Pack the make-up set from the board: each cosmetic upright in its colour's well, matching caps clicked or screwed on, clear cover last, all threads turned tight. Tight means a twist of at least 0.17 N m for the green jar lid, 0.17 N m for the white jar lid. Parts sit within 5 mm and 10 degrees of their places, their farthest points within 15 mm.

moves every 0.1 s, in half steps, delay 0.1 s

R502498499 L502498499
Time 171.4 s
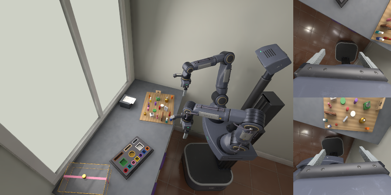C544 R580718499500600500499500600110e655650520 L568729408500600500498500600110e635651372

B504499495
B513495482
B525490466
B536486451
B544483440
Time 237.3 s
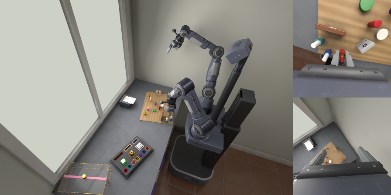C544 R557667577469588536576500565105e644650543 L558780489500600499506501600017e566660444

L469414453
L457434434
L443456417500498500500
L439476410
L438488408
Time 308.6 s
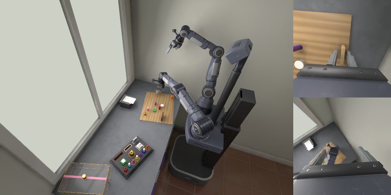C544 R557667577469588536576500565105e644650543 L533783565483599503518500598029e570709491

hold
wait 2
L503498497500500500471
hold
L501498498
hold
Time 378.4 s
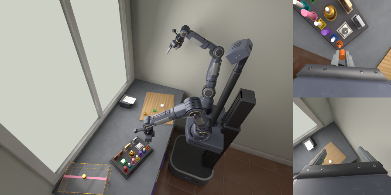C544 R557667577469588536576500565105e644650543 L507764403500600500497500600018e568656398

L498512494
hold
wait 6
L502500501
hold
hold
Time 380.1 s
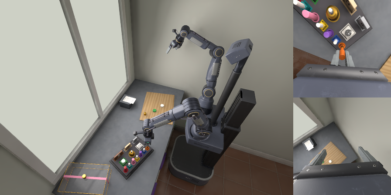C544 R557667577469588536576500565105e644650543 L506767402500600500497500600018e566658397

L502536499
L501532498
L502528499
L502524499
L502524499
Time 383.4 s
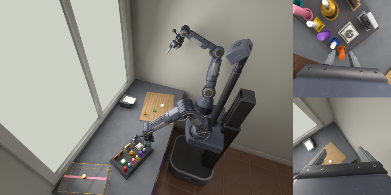C544 R557667577469588536576500565105e644650543 L506777402500600500498500600043e560662398

L501440504
L500432534
L497438566500502500500
L495458594
L494478604500504500500
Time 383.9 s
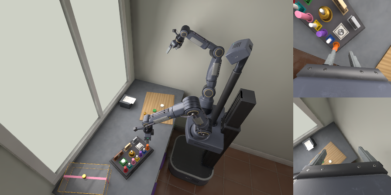C544 R557667577469588536576500565105e644650543 L506763412499600500498500600043e567657400

L494490609e476508532
L494496609500504500500
L496500610
L494500611502504499500
L495498612502504499500
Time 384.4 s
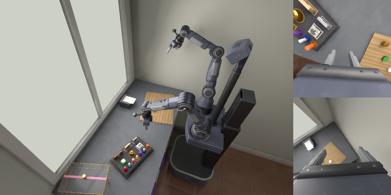C544 R557667577469588536576500565105e644650543 L504762441500600499501501600043e561658409

L494498611500504500500
L495500608500504500500
L496502610500504500500
L495508608502504501500
L495518606502504501500
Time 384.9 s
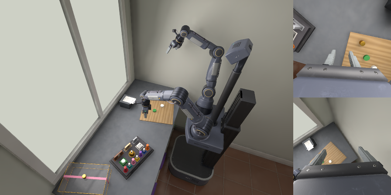C544 R557667577469588536576500565105e644650543 L502762470500600499505501600043e554663426

L494538598500504500500
L495556585500504500500
L497570559
L499572532
L500552508
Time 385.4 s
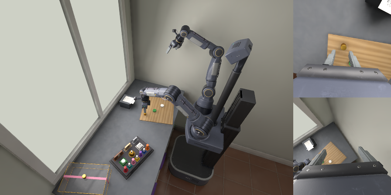C544 R557667577469588536576500565105e644650543 L500776492501600499508501600043e547675443

L500528500
L501510498
L501502498500502500500
hold
hold
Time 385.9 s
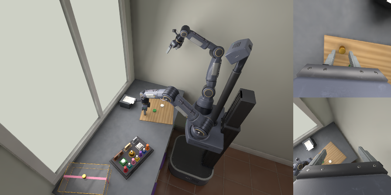C544 R557667577469588536576500565105e644650543 L500781493501600499509501600043e545679446

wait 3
L501498498
hold
hold
L499520498502500501500
L498540499
L499540496
L499524498
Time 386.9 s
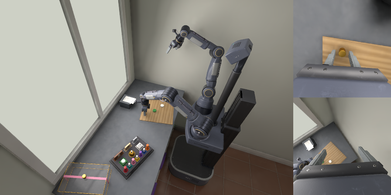C544 R557667577469588536576500565105e644650543 L500787493500600500509500600043e544681447

hold
L501502498
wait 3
L502498499500498500460
L502498499500498500460
L502500499500500500460
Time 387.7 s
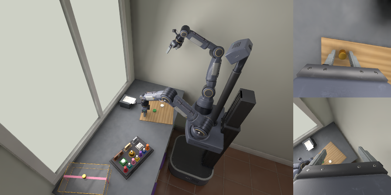C544 R557667577469588536576500565105e644650543 L499789493500600500508500600043e543682447

L501500498500500500460
hold
hold
L499484498
L499456498
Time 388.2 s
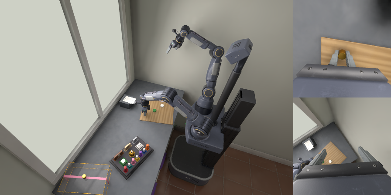C544 R557667577469588536576500565105e644650543 L500789493500600500508500600023e543683447

L498428488
L496408472
L491412450
L486426427
L482446407500498500500
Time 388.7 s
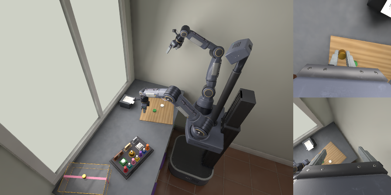C544 R557667577469588536576500565105e644650543 L498771487500600501508499600023e547673440

L478466396
L477482392
L477494392
L477498392
L476498388498498501500
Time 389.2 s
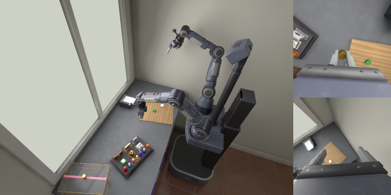C544 R557667577469588536576500565105e644650543 L492763461500600501507499600023e550666423

L477498392
L477500392500498500500
L477500392
L477498390
L477498392
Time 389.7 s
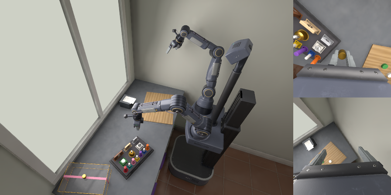C544 R557667577469588536576500565105e644650543 L486763432500600501506499600023e551666410

L478498394498498501500
L477500390
L477502392
L480510400
L482516415
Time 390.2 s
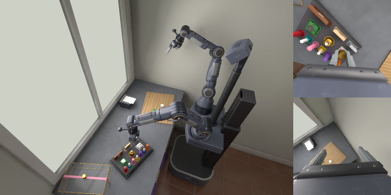C544 R557667577469588536576500565105e644650543 L480763403500600500505500600023e550669400

L488520439
L496520472
L500512494
L502504501
hold
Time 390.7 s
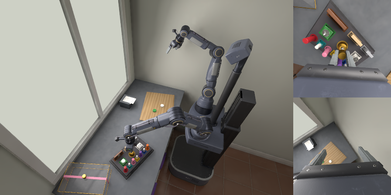C544 R557667577469588536576500565105e644650543 L477768390500600500505500600023e547674395

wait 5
L502498501
hold
L502498501
hold
hold
L500512500502500499500
L500528500
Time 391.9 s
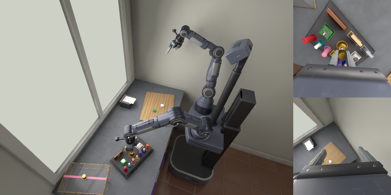C544 R557667577469588536576500565105e644650543 L477768390500600500505500600023e547674395

L501534502502500499500
L501530502
L502528501e491514492
L502528499
L502528499
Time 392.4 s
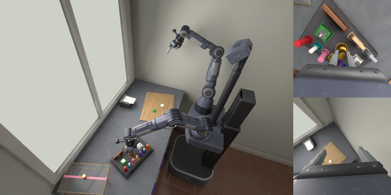C544 R557667577469588536576500565105e644650543 L476776390500600501505499600023e544678394

L502536501
L502538501
L504534501
L504520501
L504504499
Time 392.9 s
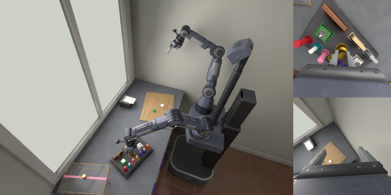C544 R558667577469588536576500565105e644650543 L476776390499600500505500600023e544678394

L504492501
L504482501
L504480501
hold
L502496501
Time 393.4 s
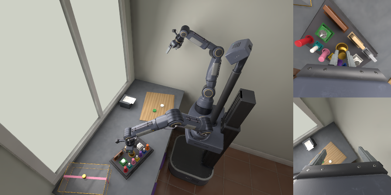C544 R557667577470588536576500565105e644650543 L476774390500600501505499600023e545677394

hold
hold
L502506501
L502514501
L502512501
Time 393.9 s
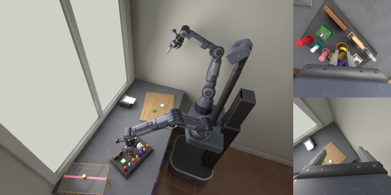C544 R557666577469588536576500565105e644650543 L476774390500600501505499600023e545677394

hold
hold
L502498501500500500531
hold
hold
hold
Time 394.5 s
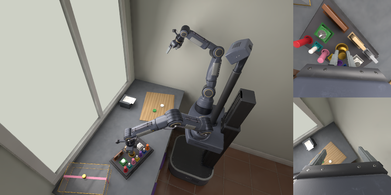C544 R557667577469588536576500565105e644650543 L476776390500600501505499600029e544678394

hold
hold
L502494499
L506468505
L510442518500498500500
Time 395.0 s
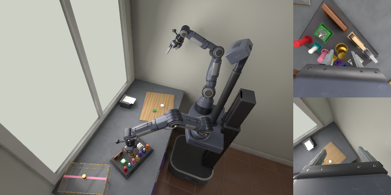C544 R557667577469588536576500565105e644650543 L476776390500600501505499600054e544678394

L522440550500492500500
L536456583500484500500
L543476600500476500500
L545486605500472500500
L545494605500470500500
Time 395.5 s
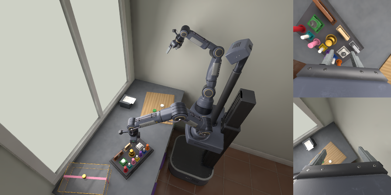C544 R557667577470588536576500565105e644650543 L483764406500600501494499600054e551668400

L545496607500470500500
L545498607500470500500
L544498604502470499500
L545498607502468499500
L545498605500468500500
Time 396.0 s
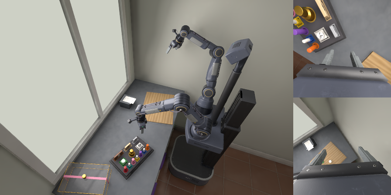C544 R557667577470588536576500565105e644650543 L494764434500600501467499595054e556662412

L545498607500470500500
L544498604500470500500
L545498607502470499500
L545498605502470499500
L542498604500470500500
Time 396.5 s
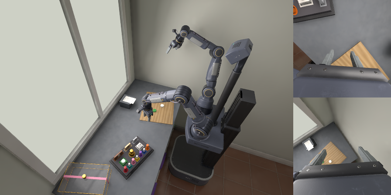C544 R557667577470588536576500565105e644650543 L506763463500600500442499582054e559660427

L544500604500470500500
L544506604502470499500e507514563
L543514600502470499500
L539532595500472500500
L537552585500474500500
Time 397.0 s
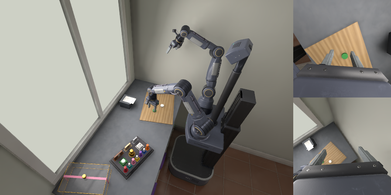C544 R557667577469588536576500565105e644650543 L517765491500600501422500563054e562662444

L527568561502482499500
L515572535502490499500
L506554513
L502532501
hold
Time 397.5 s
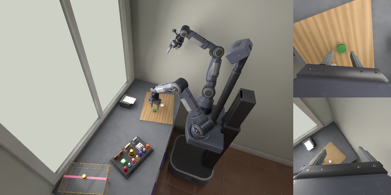C544 R557667577469588536576500565105e644650543 L522781505501600500414500551054e561671459

L501502498
hold
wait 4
L499498496
hold
hold
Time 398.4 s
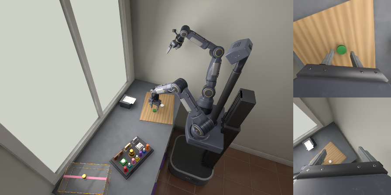C544 R557667577469588536576500565105e644650543 L522782505500600501414500551054e560672460

hold
L501520496
L502538493499500502500
L502536493
L501520498
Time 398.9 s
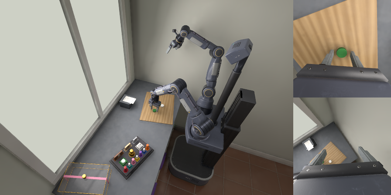C544 R557667577469588536576500565105e644650543 L522788504500600500414500551054e559674461

hold
L501502498
hold
hold
hold
L501498498500500500478
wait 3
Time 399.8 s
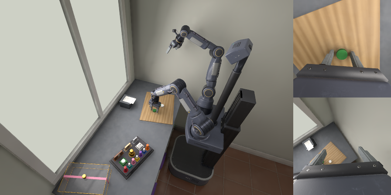C544 R557667577469588536576500565105e644650543 L522789504499600500414500551054e559675462

hold
hold
L501484498
L501456496500498500496
L495426485500494500500
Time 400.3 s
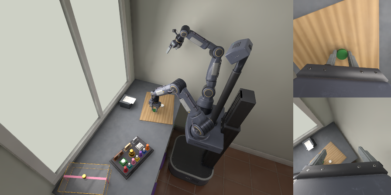C544 R557667577469588536576500565105e644650543 L522787504499600500414500551035e559675462

L486410469500486500500
L475412447500476500500
L466426423500466500500
L459454408499462498500
L456476398499462498500
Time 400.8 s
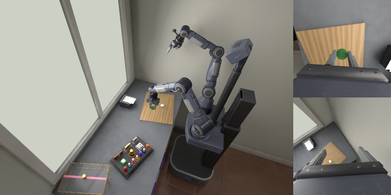C544 R557667577469588536576500565105e644650543 L516767491499600500405499532035e564663450

L453488395500462500500e486488448
L453496395500462500500e483494451
L451498394500462500500
L453500395498462501500
L454498397498462501500
